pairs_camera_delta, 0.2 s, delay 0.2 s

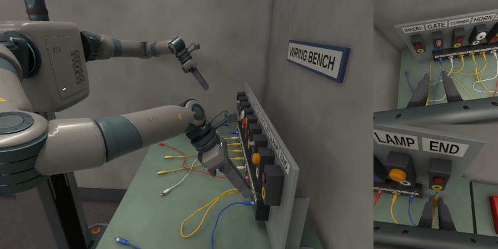R 159 176 611, 61 75 24, -11 39 -92, 13. L 103 -202 1216, 60 76 25, -11 38 -92, 34. Base. Camera 607, -3 -92 -38

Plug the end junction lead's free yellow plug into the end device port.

R: position x=+10 y=-1 z=-1 grip=-12 | L: position x=+0 y=+0 z=+0 | base forward=+0 left=+0 turn_left=+0.0
